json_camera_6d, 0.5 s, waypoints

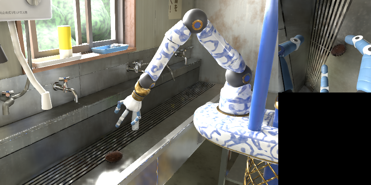R -81 134 1273, -47 75 46, 55 66 -51, 100, tips 0 -58 146, 50 29 146, -50 29 146. Camera 716, 0 -95 -31
{"arm": {"position": [-0.081, 0.134, 1.273], "rotation": [0.691, -0.010, 0.723, 0.546, 0.663, -0.512], "gripper": 0.100, "thumb": [0.000, -0.058, 0.146], "index": [0.050, 0.029, 0.146], "middle": [-0.050, 0.029, 0.146]}}

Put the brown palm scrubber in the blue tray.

{"arm": {"position": [-0.093, 0.243, 1.223], "rotation": [0.833, 0.237, 0.499, 0.315, 0.538, -0.782], "gripper": 0.100, "thumb": [0.000, -0.058, 0.146], "index": [0.050, 0.029, 0.146], "middle": [-0.050, 0.029, 0.146]}}
